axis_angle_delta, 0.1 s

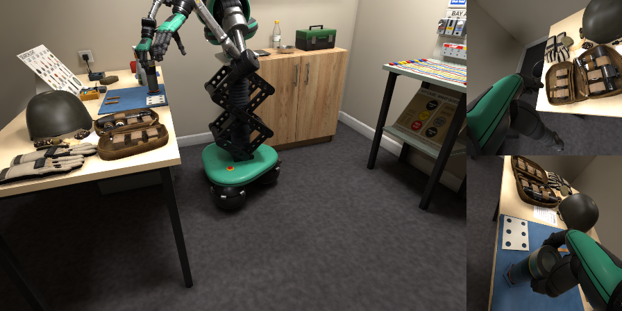R 450 3 908, 0 1 -100, 48 88 0, 52, tips 15 13 124, 24 81 125, 6 81 125, -10 42 56, -22 41 51. L 346 479 1031, 0 1 -100, -85 -53 -1, 96, tips 15 12 123, 21 -106 124, 4 -106 125, -12 -107 122, -28 -104 102. Base. Camera 377 1552 1207, -19 -84 -51, -97 25 -5

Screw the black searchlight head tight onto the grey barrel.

right position: -0.2 0.1 0.0; rotation: 0.00 0.00 -1.00 17.5; gripper: 3.8; thumb: 0.2 1.7 -0.3; index: -0.1 -0.9 -0.1; middle: 0.0 -1.0 -0.2; ring: 0.0 -0.1 0.1; little: 0.0 0.0 0.0
left position: 0.0 0.0 0.0
base: 0.0 0.0 0.0
